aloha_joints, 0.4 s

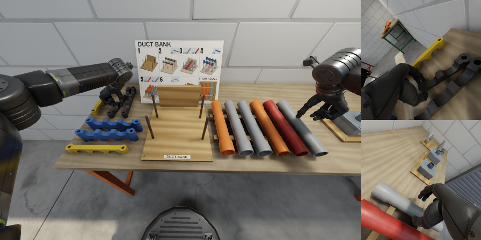R joints 126 66 -114 92 70 -103 111, 502 -499 97, 0 7 -100, -1 -100 -7, 49, tips 15 15 124, 23 79 125, 6 79 125, -10 40 66, -22 39 60. L joints 110 31 -114 66 72 -92 115, 645 342 26, 0 0 -100, -16 -99 0, 29, tips 14 -25 124, 24 -69 126, 6 -69 125, -10 -40 66, -21 -39 60. Torso joints 172. Base. Head 1 39. Camera 169 0 448, 65 1 -76, 1 -100 0
[1.928, 0.545, -1.985, 1.147, 1.254, -1.610, 2.010, 0.30, 0.014, -0.025, 0.124, 0.024, -0.069, 0.126, 0.006, -0.069, 0.125, -0.010, -0.040, 0.066, -0.021, -0.039, 0.060, 2.198, 1.150, -1.985, 1.614, 1.213, -1.790, 1.945, 0.51, 0.015, 0.015, 0.124, 0.023, 0.079, 0.125, 0.006, 0.079, 0.125, -0.010, 0.040, 0.066, -0.022, 0.039, 0.060, 0.172, 0.000, 0.000, 0.000, 0.015, 0.675]

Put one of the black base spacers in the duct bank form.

[1.924, 0.546, -1.984, 1.147, 1.252, -1.607, 2.011, 0.12, 0.016, -0.038, 0.124, 0.022, -0.063, 0.126, 0.004, -0.062, 0.125, -0.010, -0.040, 0.066, -0.021, -0.039, 0.060, 2.198, 1.150, -1.985, 1.614, 1.213, -1.790, 1.945, 0.51, 0.015, 0.014, 0.124, 0.023, 0.078, 0.125, 0.006, 0.079, 0.125, -0.010, 0.040, 0.066, -0.021, 0.040, 0.060, 0.172, 0.000, 0.000, 0.000, 0.013, 0.673]
